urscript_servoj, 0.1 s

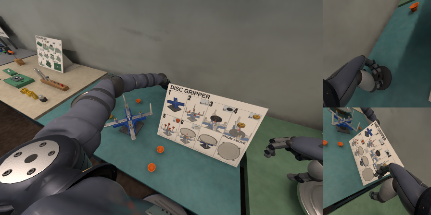R joints 47 66 -24 139 86 -83 18, 380 -200 246, 0 0 -100, 70 71 0, 46, tips 15 16 124, 24 77 126, 6 77 125, -10 40 66, -22 39 59. L joints 80 35 -102 51 111 -35 -25, 716 274 21, 0 0 -100, -86 51 0, 23, tips 15 -28 124, 24 -65 126, 7 -66 125, -10 -40 63, -21 -40 56. Torso joints 722. Base. Head 30 46. Camera 120 40 585, 60 35 -72, 50 -87 0
servoj([0.8242, 1.1521, -0.4258, 2.4274, 1.5036, -1.4544, 0.3130]) # right
rq_move(133) # right
set_thumb([0.015, 0.016, 0.124]) # right
set_index([0.024, 0.077, 0.126]) # right
set_middle([0.006, 0.077, 0.125]) # right
set_ring([-0.010, 0.040, 0.066]) # right
set_little([-0.022, 0.039, 0.059]) # right
servoj([1.3905, 0.6132, -1.7871, 0.8844, 1.9297, -0.6185, -0.4299]) # left
rq_move(195) # left
set_thumb([0.015, -0.028, 0.124]) # left
set_index([0.024, -0.065, 0.126]) # left
set_middle([0.007, -0.066, 0.125]) # left
set_ring([-0.010, -0.040, 0.063]) # left
set_little([-0.021, -0.040, 0.056]) # left
set_torso([0.722])
set_base([0.000, 0.000, 0.0000])
set_head([0.5226, 0.8025])

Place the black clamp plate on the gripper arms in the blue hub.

servoj([0.8254, 1.1508, -0.4268, 2.4267, 1.5031, -1.4554, 0.3132]) # right
rq_move(134) # right
set_thumb([0.015, 0.017, 0.124]) # right
set_little([-0.021, 0.039, 0.059]) # right
servoj([1.3891, 0.6123, -1.7865, 0.8819, 1.9304, -0.6189, -0.4318]) # left
rq_move(235) # left
set_thumb([0.016, -0.039, 0.121]) # left
set_index([0.023, -0.058, 0.124]) # left
set_middle([0.007, -0.061, 0.123]) # left
set_ring([-0.010, -0.040, 0.061]) # left
set_little([-0.021, -0.040, 0.054]) # left
set_base([0.000, 0.000, 0.0006])
set_head([0.5206, 0.8023])
